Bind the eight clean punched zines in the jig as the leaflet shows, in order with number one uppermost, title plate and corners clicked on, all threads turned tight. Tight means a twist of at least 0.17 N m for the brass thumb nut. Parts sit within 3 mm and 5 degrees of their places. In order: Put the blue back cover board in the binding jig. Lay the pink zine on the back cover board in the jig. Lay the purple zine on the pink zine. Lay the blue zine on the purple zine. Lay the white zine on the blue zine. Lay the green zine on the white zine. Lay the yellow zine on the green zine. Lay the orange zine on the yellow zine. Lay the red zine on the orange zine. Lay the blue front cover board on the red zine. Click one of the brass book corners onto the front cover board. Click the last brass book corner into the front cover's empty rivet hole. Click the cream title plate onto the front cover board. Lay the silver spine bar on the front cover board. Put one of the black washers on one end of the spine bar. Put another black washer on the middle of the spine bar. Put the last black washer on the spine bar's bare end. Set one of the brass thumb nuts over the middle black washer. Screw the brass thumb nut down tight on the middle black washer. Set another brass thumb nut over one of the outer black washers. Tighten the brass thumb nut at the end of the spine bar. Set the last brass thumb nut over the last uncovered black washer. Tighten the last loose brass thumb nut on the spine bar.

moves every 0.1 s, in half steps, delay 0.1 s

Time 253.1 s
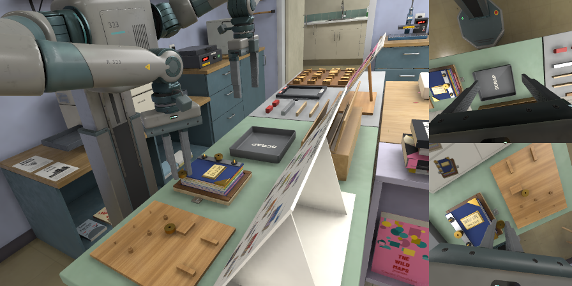C525 R470586397499600499415499448024e408500343 L519561479500600501555499584121e549462552

R573482545501400498500
R573484545501400498500
R571486544501400498500
R570486546500400500500e586484534
R570486546500400500500
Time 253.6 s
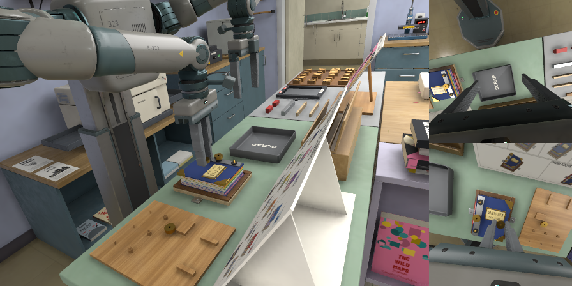C525 R485583405500600500468500405024e425498349 L519561479500600501555499584121e549462552

R570486546498400499500
R567486544500404500500
R561488539501414498500
R544496527501436498500
R527504517501460498500
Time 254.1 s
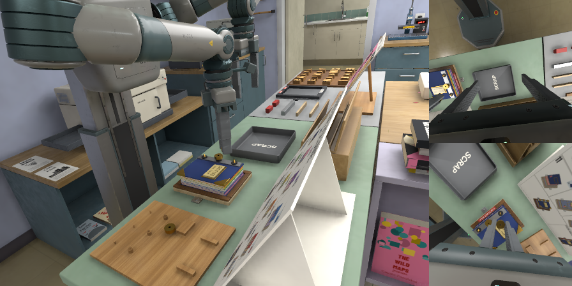C525 R498581413500600500529500404024e438496356 L519561479500600501555499584121e549462552

hold
hold
R499500502
hold
hold
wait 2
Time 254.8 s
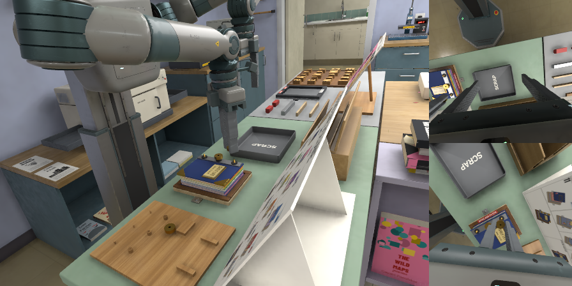C525 R500582414500600500537500407024e440497357 L519561479500600501555500584121e549462552

hold
hold
R496498500
hold
hold
R497498501500498500500
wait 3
R500504500
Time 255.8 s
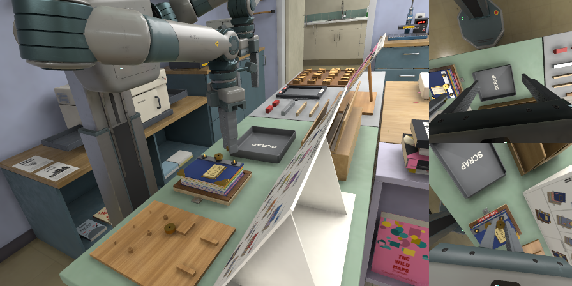C525 R500582414500600500538500407024e440497357 L519561479500600501555500584121e549462552

R502510501
R503520499
R504526500
R505528498
R503524499500504500500
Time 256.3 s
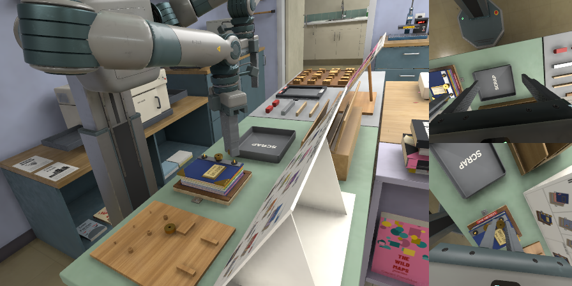C525 R501586414500600500538500407024e441499357 L519561479500600501555499584121e549462552

R500516500500514500500
R499510502500524500500e503504502
R499508502500534500500
R497508501500540500500
R498506499500544500500
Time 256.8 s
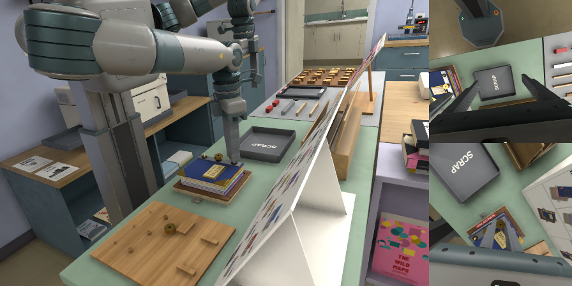C525 R501589414500600500522500402024e441501358 L519561479500600501555499584121e549462552

R498506499498544499500
R498506499498538499500
R497504501498536499500
R497502501500564500500
R497502501500600500500e498510499
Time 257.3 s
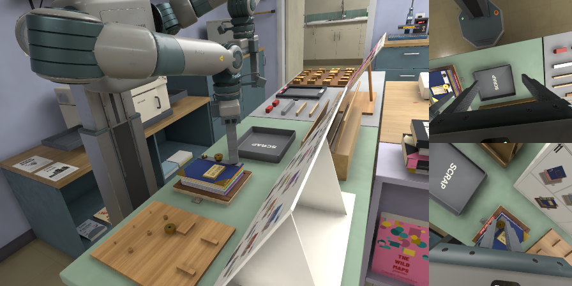C525 R501590414500600499492499400024e441502358 L519561480500600501555500584121e549462552

R497502501500630500500
R497502501500644500500
R498502499500650500500
R498502499500652500500e495518497
R498502499498652499500
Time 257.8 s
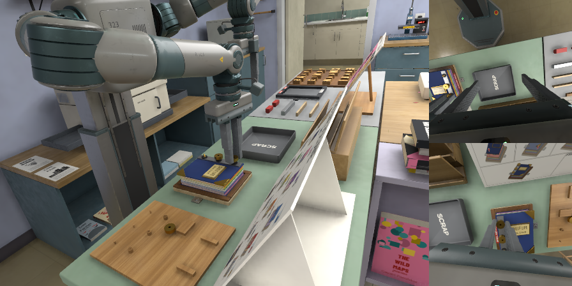C525 R501590414499600500415499448024e441505358 L519561479500600501555500584121e549463552

R498502499498652499500
R498502499498652499500
R497502498498652499500e497518501
R497502498498652499500
R496502500498652499500
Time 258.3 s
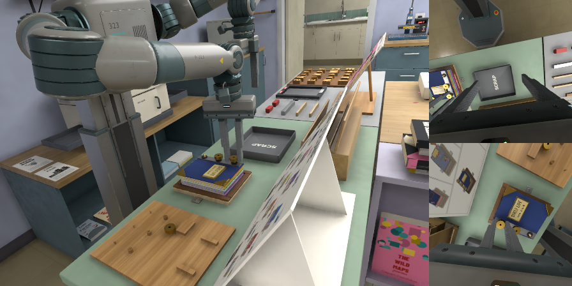C525 R501590414500600500412500547024e440508358 L519561479500600501555500584121e549462552

R496502500500652500500e496520500
R496502500500652500500
R496502500500652500500
R496502500500652500500
R496502500500652500500e498524503
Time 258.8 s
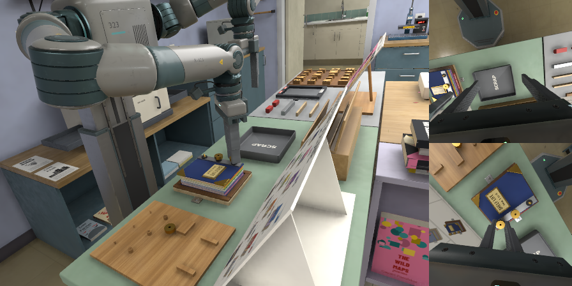C525 R501590414500600500497500600024e439512357 L519561479500600501555500584121e549462552

R496502500500652500500
R496502500500652500500
R496502500500652500500e498522503
R496502500500652500500
R496500500500652500500
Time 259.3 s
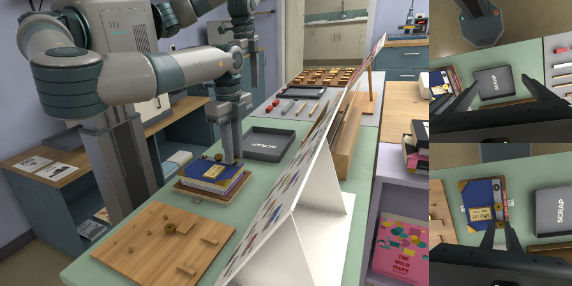C525 R501590414500600500585500553024e438516358 L519561479500600501555500584121e549462552

R497500501500652500500
R497500501500644500500e496522503
R497500501500606500500
hold
hold
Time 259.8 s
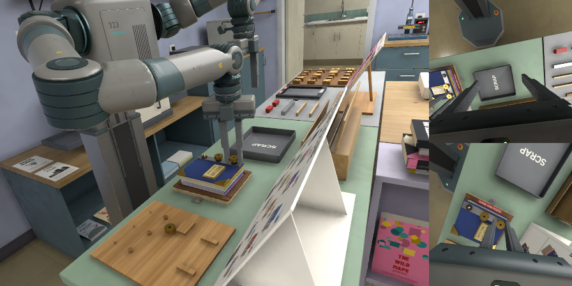C525 R501590414500600500596500472024e437520358 L519561479500600501555500584121e549462552

hold
hold
hold
R497500501500490500510
R497500501500472500507
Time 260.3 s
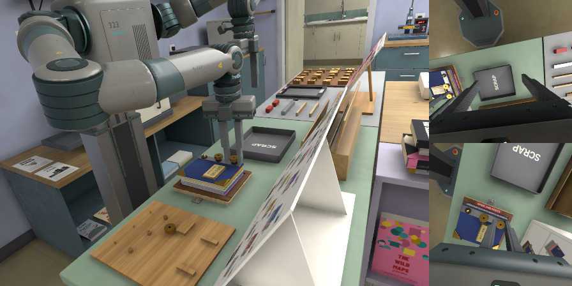C525 R501590414500600500595500470035e437520358 L519561479500600501555500584121e549462552

R497500501500434500500
R497498501500396500500
R497498501500368500500e507478499
R497498501500354500500
R499498502500350500500
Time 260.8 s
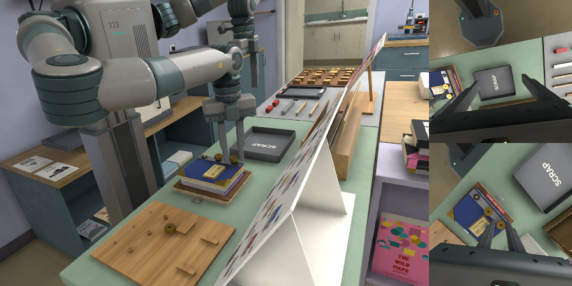C525 R501590414500600500594500535031e438517358 L519561479500600501555499584121e549462552

R499498502500348500500
R499498502500348500500e507476499
R497498501500350500500
R497498501500350500500
R498498499500350500500
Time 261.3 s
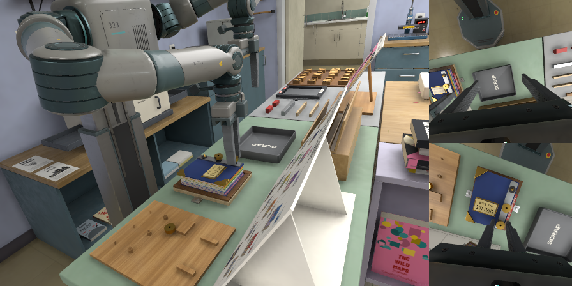C525 R501590414500600500517500599031e439513357 L519561479500600501555499584121e549463552

R497498501500348500500e506480501
R497498501500348500500
R497498501500348500500
R497498501500348500500
R499498502500350500500e506480501
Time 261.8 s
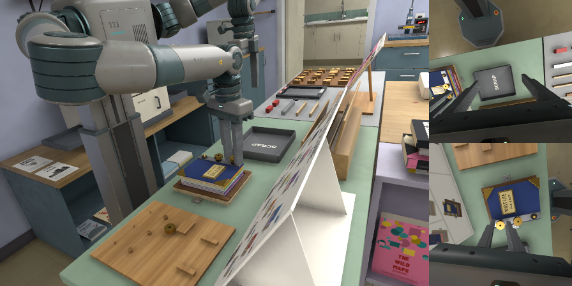C525 R501590414500600500423500564031e439509357 L519561479500600501555500584121e549462552

R498498499500350500500
R498498499500350500500
R497498501500348500500
R497498501500348500500
R497498501500348500500e507486504
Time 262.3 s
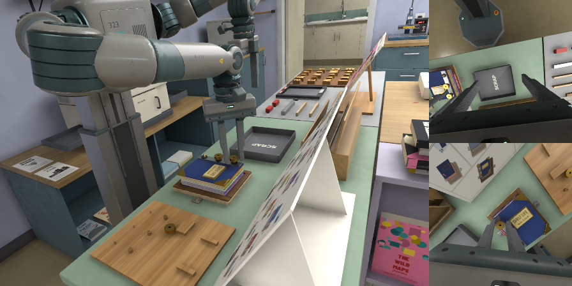C525 R501590414500600500406499466031e440506357 L519561479500600501555499584121e549462552

R500498500500348500500
R500498500500350500500
R497500501500350500500e505486503
R497498501500350500500
R497498501500348500500
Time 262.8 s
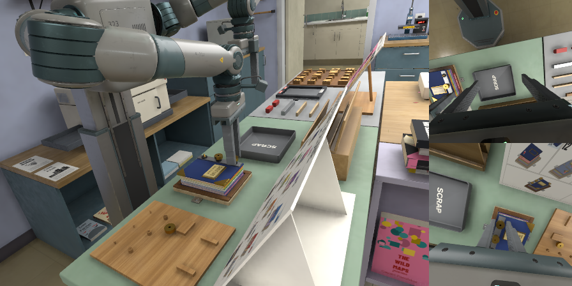C525 R501590414500600499481499402031e441503358 L519561479500600501555500584121e549462552

R497498501502356501500
R497498501502392501500
R497498501500436500469
R497498501500482500500
R497500501500518500500e503500502
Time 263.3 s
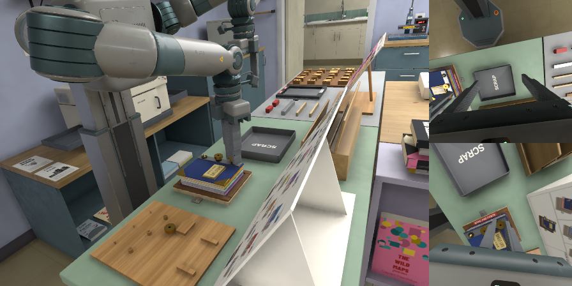C525 R501590414500600500547500412024e441502358 L519561479500600501555499584121e549462552

R497500501500564500500
R498500499500604500500
R498500499500632500500
R498500499500646500500e497512498
R498500499498650499500
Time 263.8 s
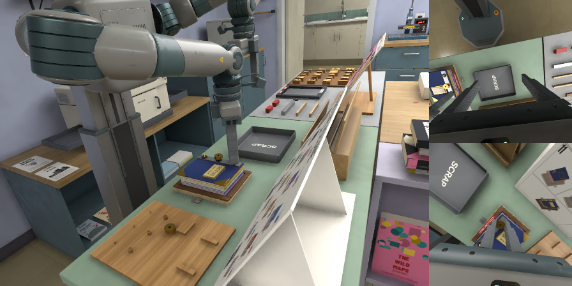C525 R501590414499600500483500401024e441503358 L519561479500600501555500584121e549462552

R498500499498652499500
R498500499498652499500
R498500499498652499500
R498500499498652499500e501518503
R498500499498652499500
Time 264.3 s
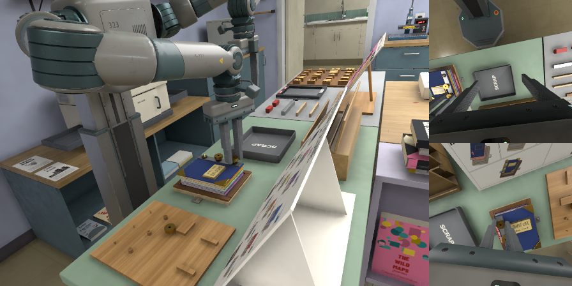C525 R501590414500600500406500465024e440506357 L519561479500600501555500584121e549462552

R498500499500652500500e501514503
R497500498500652500500
R497500498500652500500
R497498498500652500500
R497498498500652500500e499518502
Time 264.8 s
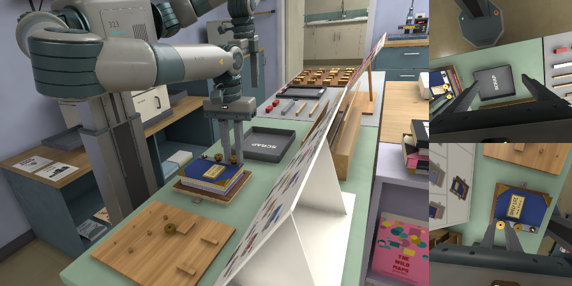C525 R501590414500600500423500564024e440510357 L519561480500600501555500584121e549462552

R496498500500652500500
R496498500500652500500
R496498500500652500500
R496498500500652500500e497516501
R496498500500652500500
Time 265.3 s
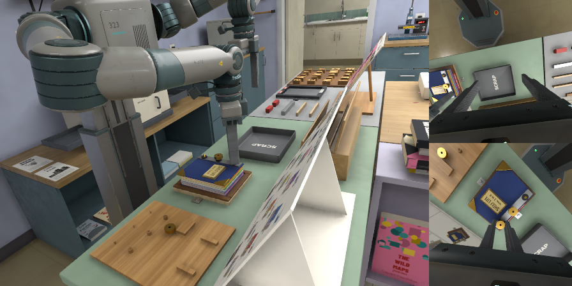C525 R501590414500600500517500599024e439513357 L519561479500600501555500584121e549462552

R496498500500652500500
R496498500500652500500
R496498500500652500500
R497498501500652500500e500520504
R497498501500652500500
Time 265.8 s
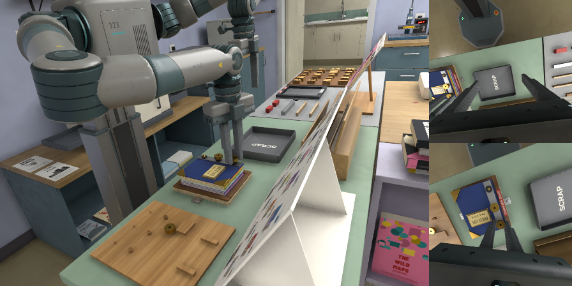C525 R501590414500600500594500535024e438518358 L519561479500600501555500584121e549462552

R497498501500646500500
R497498501500606500500
R497498501500562500500
hold
hold
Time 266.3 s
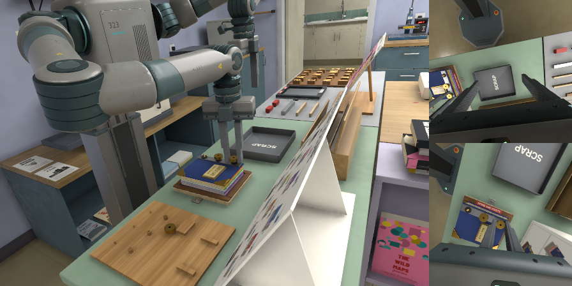C525 R501590414500600500595500469024e437521358 L519561479500600501555500584121e549462552

hold
hold
hold
R497498501500488500510
R497498501500470500507
R497498501500432500500
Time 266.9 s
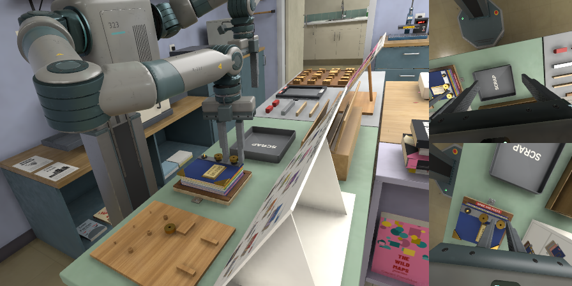C525 R501590414500600500596500473031e437521358 L519561479500600501555500584121e549462552

R497498501500394500500e507478499
R499498502500368500500
R497498501500356500500
R499498502500352500500
R497498501500350500500
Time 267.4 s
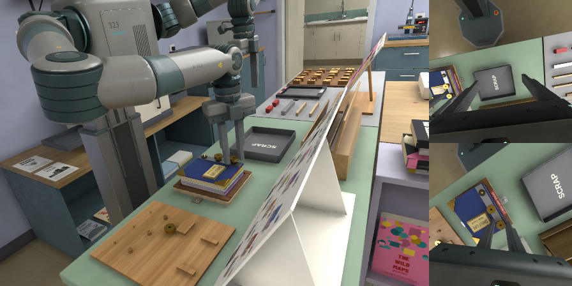C525 R501590414500600500585500553031e438517358 L519561479500600501555500584121e549462552

R498498499500348500500e505474498
R497498501500348500500
R497498501500348500500
R499498502500348500500
R497498501500348500500
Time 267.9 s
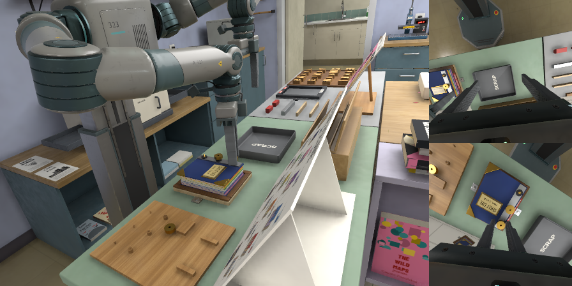C525 R501590414500600500496500600031e439512357 L519561479500600501555499584121e549462552

R497498501500348500500e508480502
R497498501500350500500
R499498502500350500500
R499498502500350500500
R498498499500348500500e504482500
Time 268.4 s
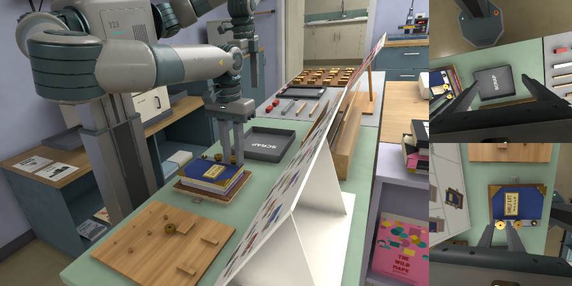C525 R501590414499600500412499547031e440509357 L519561479500600501555499584121e549462552

R498498499500348500500
R498498499500348500500
R497498501500350500500e504482500
R497498501501350498500
R499498502501350498500
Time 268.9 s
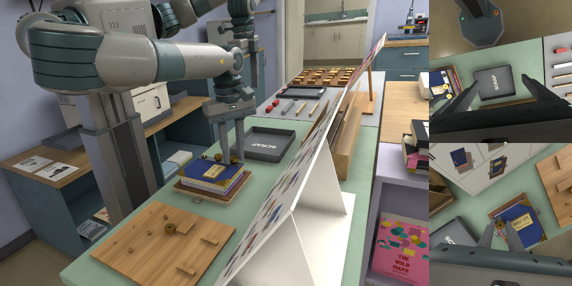C525 R501590414500600500415499448031e441505358 L519561479500600501555499584121e549463552

R497498501500348500500
R497498501500348500500e507482504
R497498501500348500500
R497498501500348500500
R497498501500356500500
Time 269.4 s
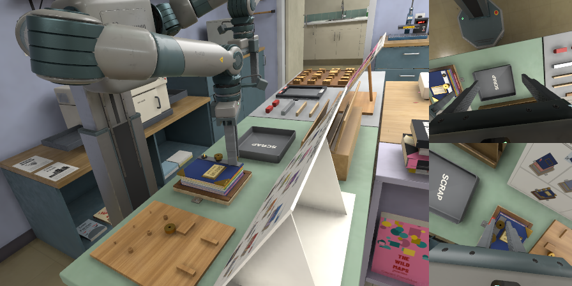C525 R501590414500600500502500400031e441502358 L519561479500600501555500584121e549462552

R497498501500392500500
R498498499500436500469
R498500499500482500500
R500500500500518500500
R499500502500564500500e502502501
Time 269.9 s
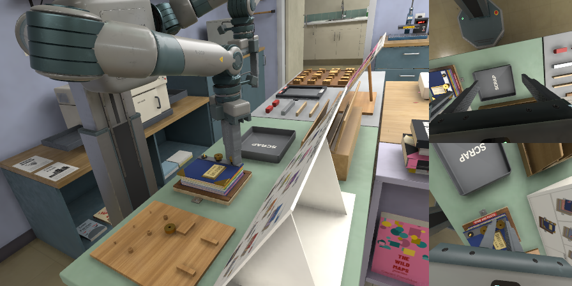C525 R501590414500600499544500410024e441501358 L519561479500600501555500584121e549462552

R499500502500604500500
R497500501500634500500
R498500499500646500500
R498500499501650498500
R498500499500652500500e497514498
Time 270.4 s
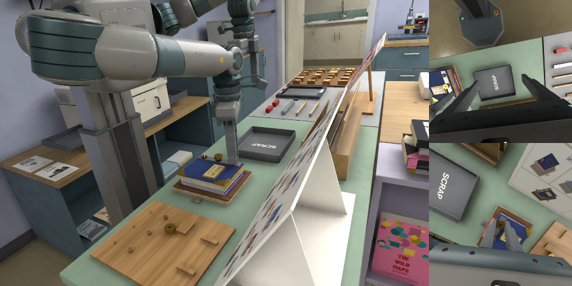C525 R501590414499600500463500407024e441504358 L519561479500600501555500584121e549462552

R498500499498652499500
R498500499498652499500
R498500499498652499500
R498500499498652499500
R498500499500654500500e499516502
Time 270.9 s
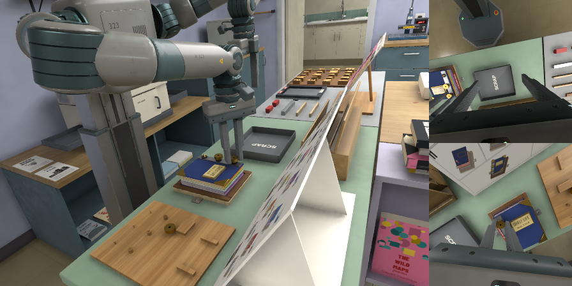C525 R501590414500600500401500485024e440507358 L519561479500600501555500584121e549463552

R497500498500652500500
R497500498500652500500
R497498498500652500500
R497498498498652499500
R496498500498652499500e499518502
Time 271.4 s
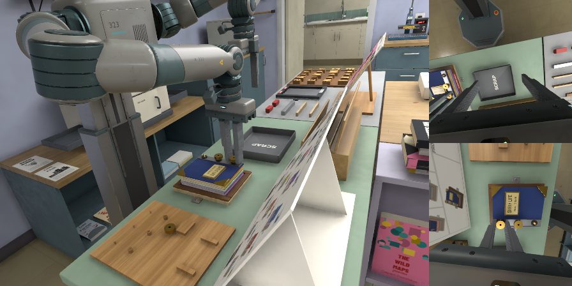C525 R501590414500600500438500578024e439510357 L519561480500600501555500584121e549462552

R496498500500652500500
R496498500500652500500
R496498500500652500500
R496498500500652500500e500522504
R496498500500652500500
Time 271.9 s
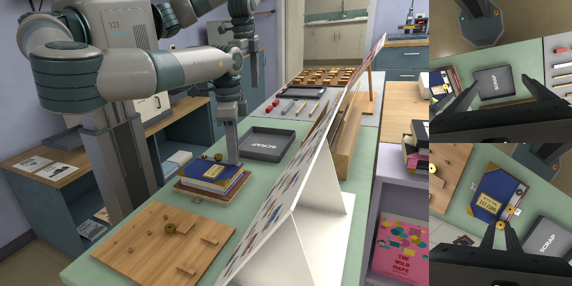C525 R501591414500600500537500593024e438514357 L519561479500600501555500584121e549462552

R496498500500652500500
R496498500500652500500e498520503
R497498501500652500500
R497498501500652500500
R497498501500646500500
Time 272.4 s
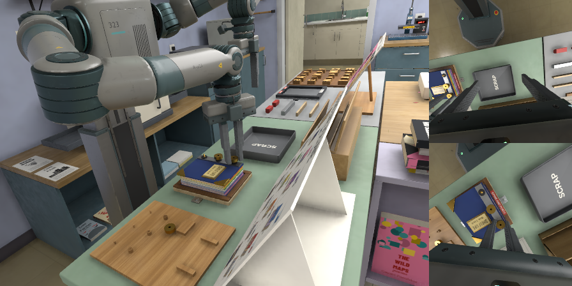C525 R501591414500600500599500515024e438519358 L519561479500600501555500584121e549462552

R497498501500606500500e500518504
R497498501500562500500
hold
hold
hold
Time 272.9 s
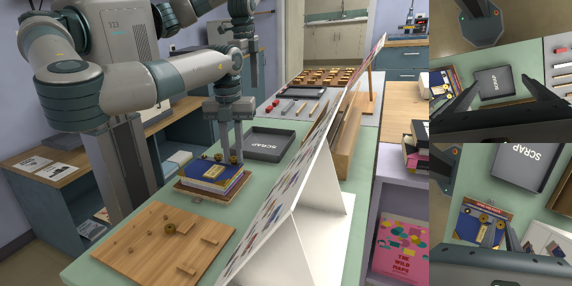C525 R501591414500600500595500468024e437521358 L519561479500600501555500584121e549462552

hold
hold
R497498501500488500510
R497498501500470500507
R497498501500432500500
R499498502500394500500e505480498
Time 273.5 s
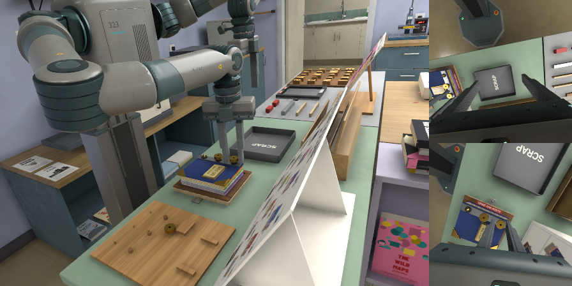C525 R501591414500600500598500481031e437520358 L519561479500600501555499584121e549462552

R499498502500368500500
R497498501500356500500
R497498501500350500500
R497498501500348500500e507476499
R498498499500348500500
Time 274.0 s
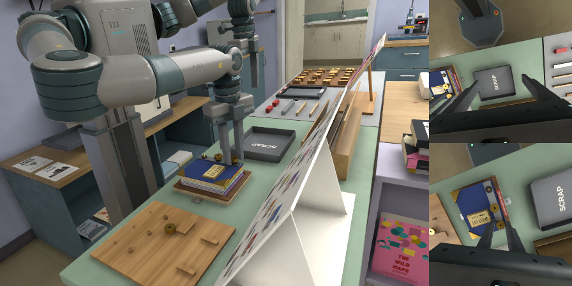C525 R501591414500600500571500570031e438516358 L519561479500600501555500584121e549462552

R499498502500350500500
R497498501499350502500
R499498502500350500500e510480503
R497498501500348500500
R497498501500348500500
